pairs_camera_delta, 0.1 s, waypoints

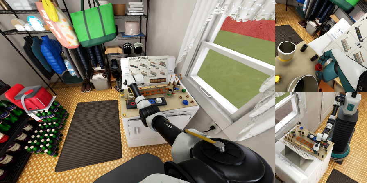R -45 -16 893, 0 72 69, -36 -64 68, 28, tips 15 25 124, 24 68 126, 6 68 125, -10 40 66, -21 39 60. Base. Head -26 43. Camera 1558, 0 -73 -69

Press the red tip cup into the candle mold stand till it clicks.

position x=+0 y=+0 z=+0 grip=-27 thumb thumb_x=+1 thumb_y=+13 thumb_z=-2 index index_x=-1 index_y=-10 index_z=-2 middle middle_x=+0 middle_y=-8 middle_z=-2 ring ring_x=+0 ring_y=+0 ring_z=-1 little little_x=+0 little_y=+0 little_z=-1 | base forward=+0 left=+0 turn_left=+0.0 | head pan=+0.1 tilt=-0.2
